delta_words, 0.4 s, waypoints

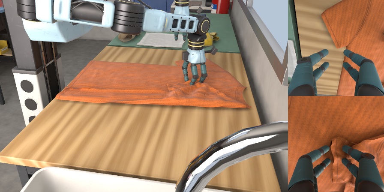R 193 475 1022, 0 100 0, 32 0 -95, 30, tips 19 -24 131, 19 23 130, -19 23 130, -19 -22 130. L 163 366 1269, 0 100 0, -8 0 -100, 36, tips 18 26 131, 19 -26 131, -19 -26 131, -19 26 131. Base. Camera 1335, 0 47 88, 100 1 0

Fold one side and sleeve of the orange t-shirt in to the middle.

R right 1 down 1 near 4 tipaway 0 close 23t500513497i500482495m500481495r500518495 L right 0t500500500i500500500m500500500r500499500 B500500500
